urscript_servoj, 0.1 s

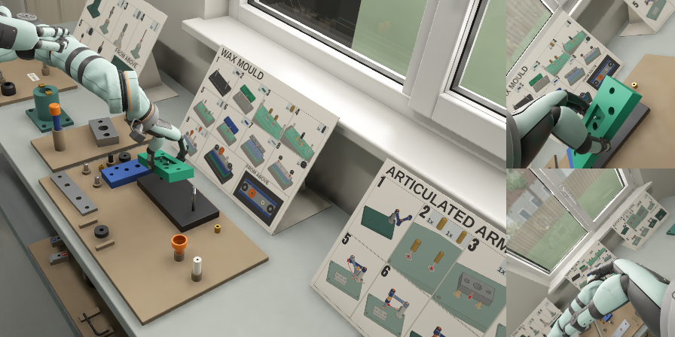R joints 126 51 -65 132 -140 80 -13, 352 100 501, 20 96 -18, 88 -26 -40, 81, tips 13 -10 103, 18 89 104, 3 90 105. L joints 75 57 -67 101 81 -96 107, 568 198 142, -8 -1 -100, -96 -27 8, 50, tips 13 -7 105, 17 -69 105, 3 -70 105. Torso joints 241. Camera 419 -736 827, 28 76 -59, 95 -29 9
servoj([2.2052, 0.8982, -1.1425, 2.2989, -2.4486, 1.3948, -0.2281]) # right
rq_move(0) # right
set_thumb([0.013, -0.010, 0.103]) # right
set_index([0.018, 0.089, 0.104]) # right
set_middle([0.003, 0.090, 0.105]) # right
servoj([1.3096, 0.9868, -1.1633, 1.7553, 1.4076, -1.6676, 1.8676]) # left
rq_move(98) # left
set_thumb([0.013, -0.007, 0.105]) # left
set_index([0.017, -0.069, 0.105]) # left
set_middle([0.003, -0.070, 0.105]) # left
set_torso([0.241])

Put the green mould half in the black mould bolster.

servoj([1.3729, 0.9132, -1.2333, 1.6662, 1.4268, -1.8201, 1.9199]) # left
rq_move(145) # left
set_thumb([0.016, -0.045, 0.094]) # left
set_index([0.017, -0.044, 0.099]) # left
set_middle([0.004, -0.055, 0.102]) # left
